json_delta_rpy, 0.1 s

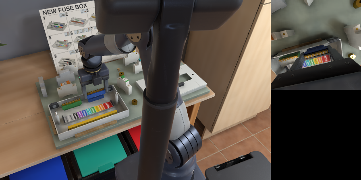R 455 157 68, 0 0 -100, 10 -100 0, 79. Camera -290 292 806, 66 -28 -70, -36 -93 3

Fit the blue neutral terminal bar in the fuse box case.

{"arm": {"position": {"x": -0.6, "y": 0.6, "z": 0.1}, "grip": 0.63}}
